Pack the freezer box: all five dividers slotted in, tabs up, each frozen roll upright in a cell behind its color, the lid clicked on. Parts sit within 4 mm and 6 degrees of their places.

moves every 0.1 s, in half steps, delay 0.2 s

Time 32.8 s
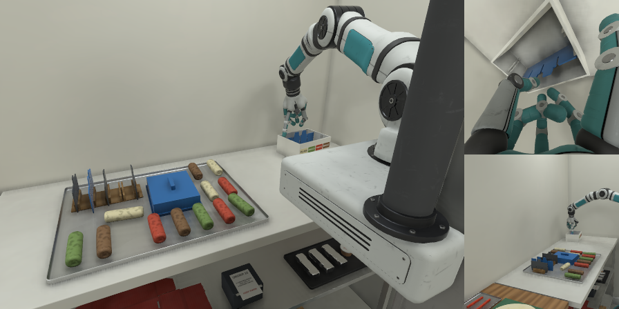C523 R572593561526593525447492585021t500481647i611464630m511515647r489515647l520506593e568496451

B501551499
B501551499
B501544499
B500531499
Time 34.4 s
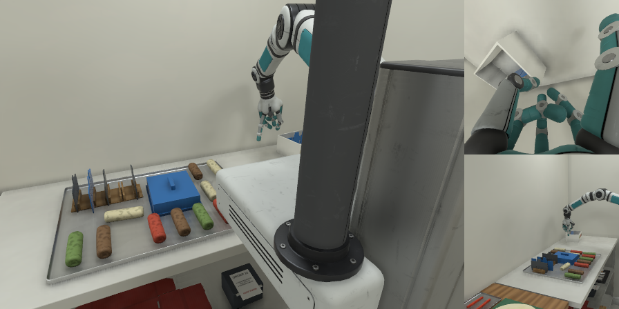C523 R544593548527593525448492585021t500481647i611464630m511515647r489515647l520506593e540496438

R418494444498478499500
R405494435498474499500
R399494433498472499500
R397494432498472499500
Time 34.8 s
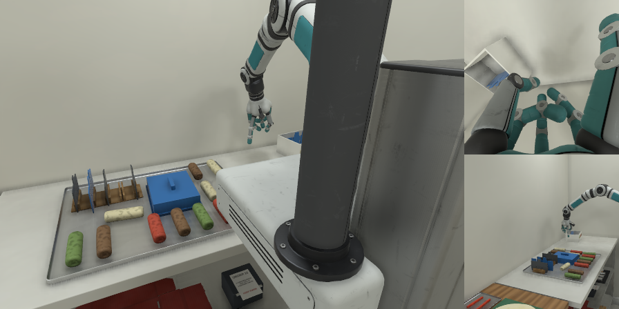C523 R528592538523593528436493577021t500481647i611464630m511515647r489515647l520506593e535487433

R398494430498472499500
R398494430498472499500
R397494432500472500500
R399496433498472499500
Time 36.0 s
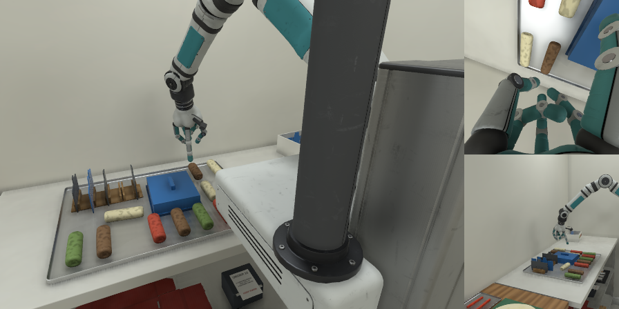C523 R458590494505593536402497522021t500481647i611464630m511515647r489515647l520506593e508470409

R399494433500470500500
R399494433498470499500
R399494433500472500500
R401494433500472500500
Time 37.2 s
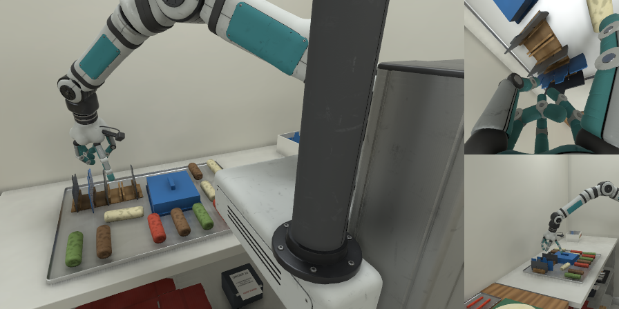C523 R390590451486593533408500461021t500481647i611464630m511515647r490515647l520506593e482483391

R487522489
R496508494
hold
hold
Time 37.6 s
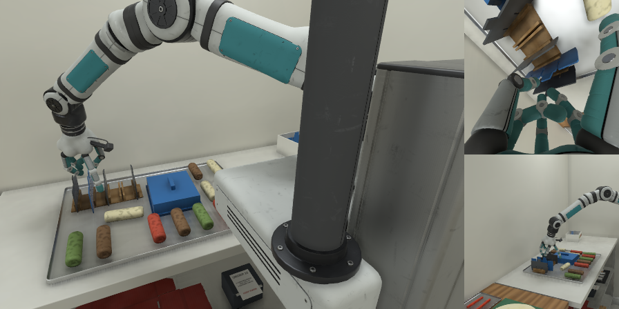C523 R384596447486593533409501459021t500481647i611464630m511515647r490515647l520506593e476491389

R504498500
hold
R503502499
R503508499
R504516501499498502500
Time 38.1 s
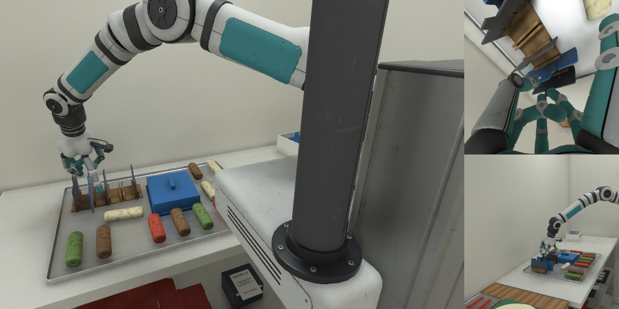C523 R384596447486593533409500459021t500481647i611464630m511515647r490515647l520506593e476491389

R504522501
R504526500
R503526499
R504520501
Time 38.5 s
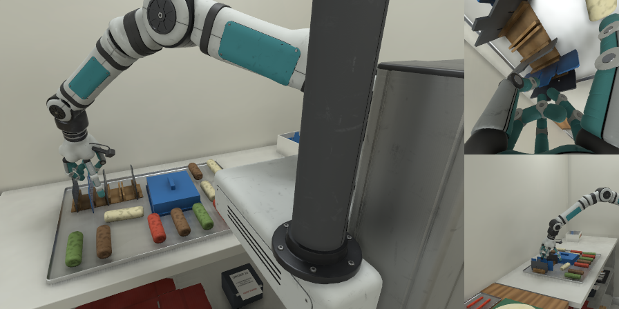C523 R384601447485593532409500458021t500481647i611464630m511515647r490515647l520506593e476493390

R504510501
hold
R503498499
hold
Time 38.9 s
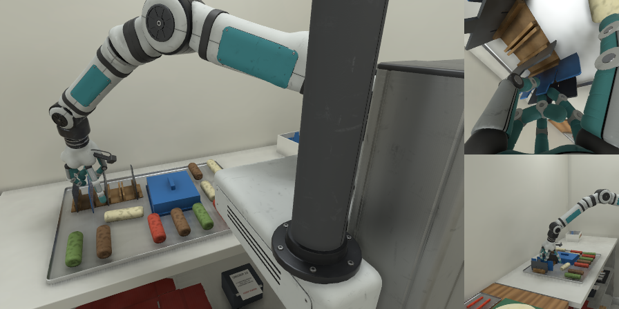C523 R384605448485593532409500458021t500481647i611464630m511515647r490515647l520506593e475496390

hold
hold
hold
R504496500
R506496500
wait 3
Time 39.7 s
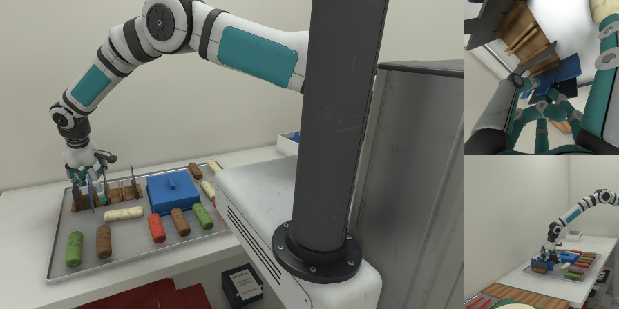C523 R384605448485593532409500458021t500481647i611464630m511515647r490515647l520506593e475496390

Rt500510500m496495500r503495500
hold
Rt500511498m496495499r503495499
Rt500507497m495493497r505493498
Rm495493497r505493497
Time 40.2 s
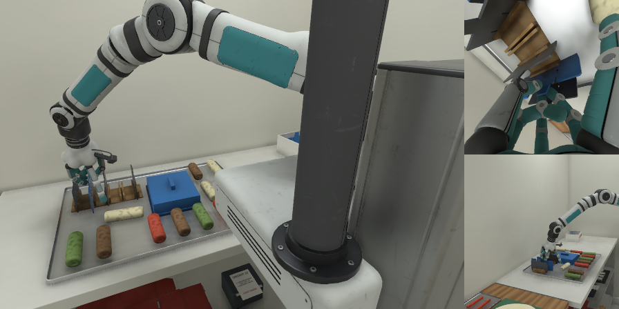C523 R384605448485593532409500458009t500490647i611464630m508511647r492512647l520506593e475496390

Rt500505498m495493497
Rt500507497m494493496r504495497
Rt500510496m493492495r506494496
R503498499t500511495m491491493r508493495
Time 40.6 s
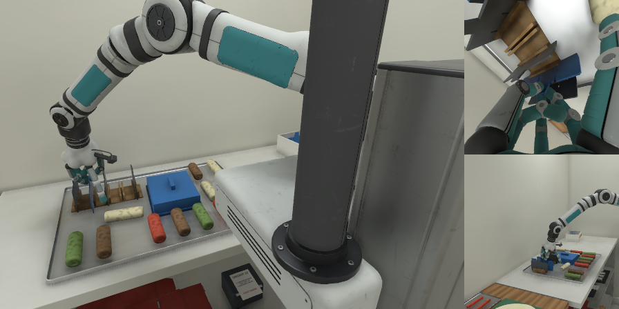C523 R384605448485593532409500458003t500493646i611464630m506508647r493508647l520506593e475496390

Rt500511494m491490492r509492494
Rt500511493r510492493
hold
R503496499
R503490499
R503476499
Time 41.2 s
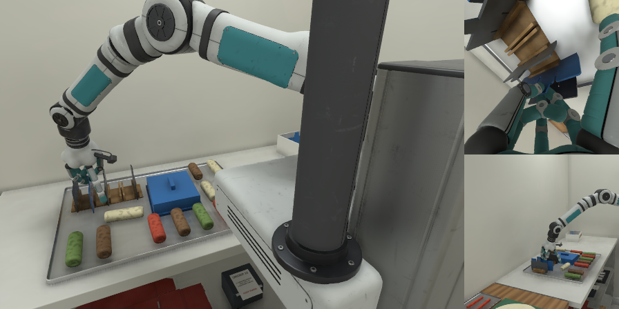C523 R384605448485593532409500458002t500494646i611464630m506508647r494509647l520506593e475496390

R504452500
R504430500
R506408500
R514398503500502500500
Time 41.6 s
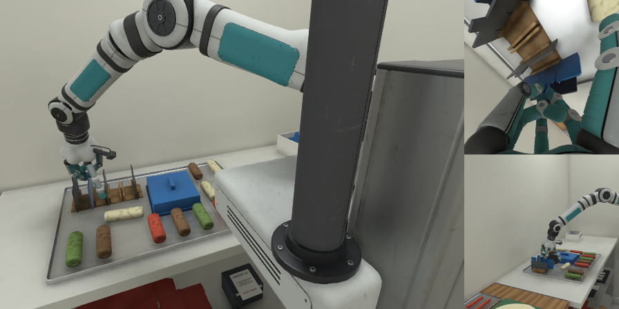C523 R384602448485593532409500458002t500494646i611464630m506508647r494509647l520506593e476493390

R535412515500508500500
R559436530500514500500
R585464547500518500500
R605486556500522500500
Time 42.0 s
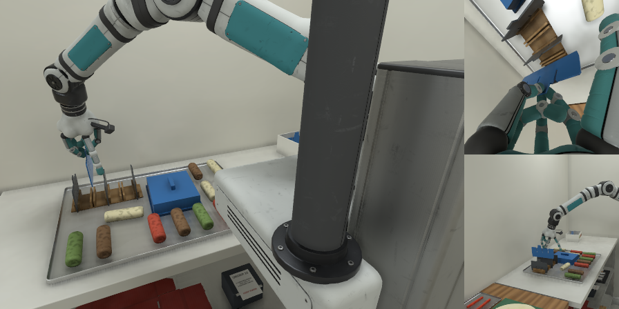C523 R388581449485593533408499461002t500494646i611464630m506508647r494509647l520506593e482481388

R614498560499524502500
R615498558499524502500
R615498558500524500500
R614498560501526498500
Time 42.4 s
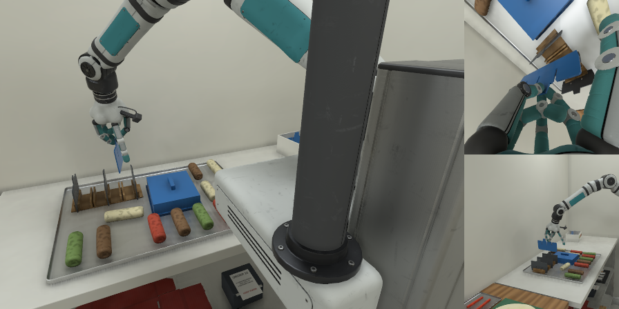C523 R409576461490593534403498476002t500494646i611464630m506508647r494509647l520506593e493470392

R614498560500526500500
R614500560500524500500
R614498560500524500500
R614498560502524501500
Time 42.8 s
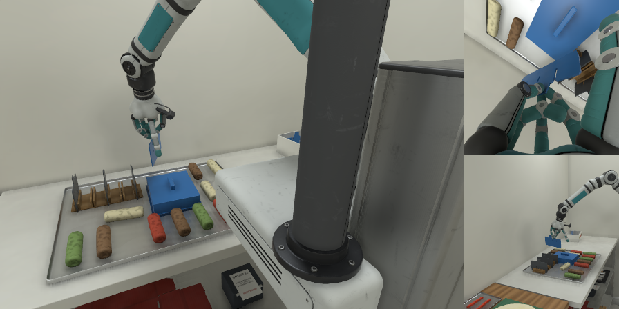C523 R435577474496593536400498495002t500494646i611464630m506508647r494509647l520506593e503463396

R614498560502526501500
R614498560500526500500
R614498561500524500500
R614500561500524500500
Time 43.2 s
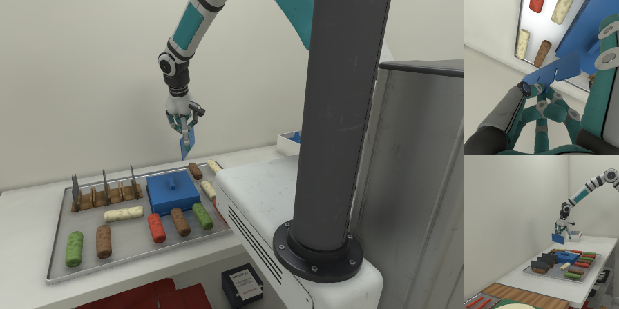C523 R460577488502593536401497514002t500494646i611464630m506508647r494509647l520506593e513460401

R614500560500524500500
R614498560502524501500
R614498560502526501500
R614498560501526498500
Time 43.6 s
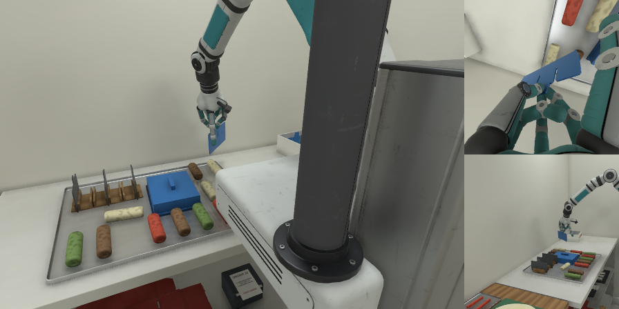C523 R485577502508594534405497532002t500494646i611464630m506508647r494509647l520506593e522460407

R614500560501524498500
R614500560502524501500
R614498560502524501500
R614498560502524501500
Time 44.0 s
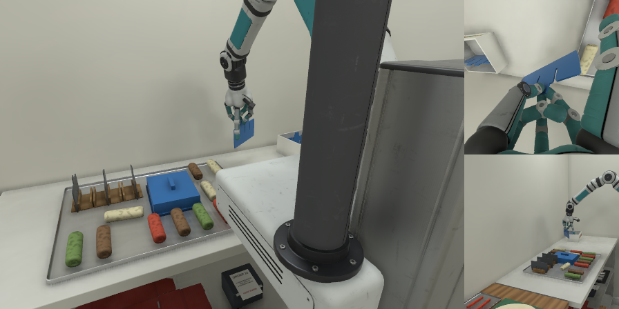C523 R507577513514593533412496547002t500494646i611464630m506508647r494509647l520506593e530463414

R614498560502524501500
R614500560502524501500
R613500559501526498500
R612498561501526498500
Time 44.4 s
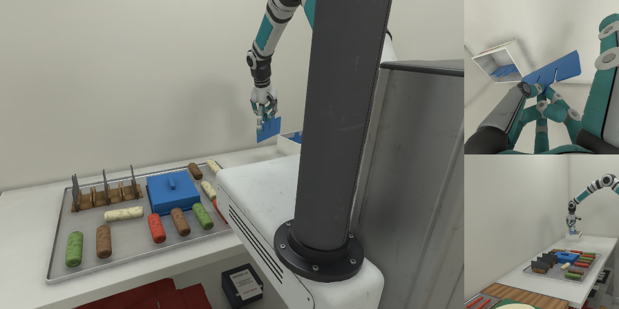C523 R536577529519593530424495565001t500494646i611464630m506508647r494509647l520506593e539469422

R610500560502524501500
R608502555502522501500
R594510546503518499500
R573516538503512499500
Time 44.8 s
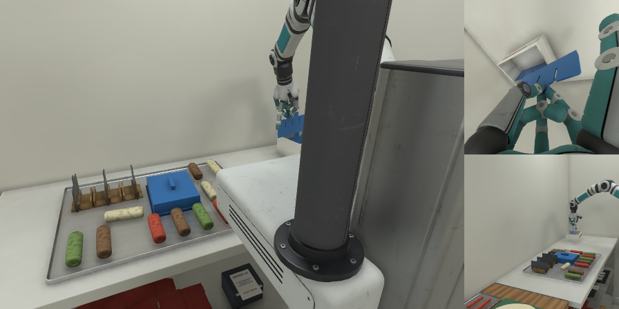C523 R561578542524594526438495578001t500494646i611464630m506508647r494509647l520506593e549480431

R547516524503506499500
R524514511
R507506503
hold
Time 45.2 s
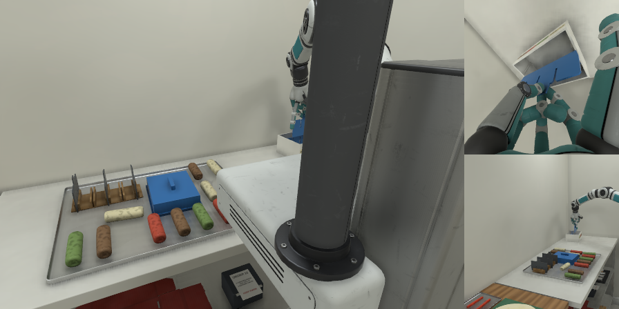C523 R578581551527593524446494584001t500494646i611464630m506508647r494509647l520506593e555494438

hold
hold
hold
hold
